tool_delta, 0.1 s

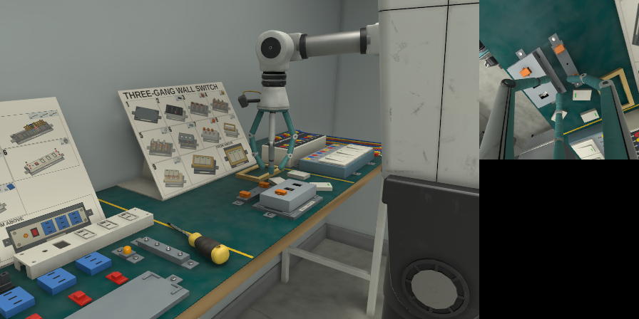R 83 278 923, 0 100 -1, 11 1 99, 39, tips 0 -26 199, 22 13 199, -22 13 200. Base. Camera 359, 0 27 96, 100 -1 0

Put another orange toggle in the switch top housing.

R512534514499500499501t500500500i500500500m500500500 B500500500
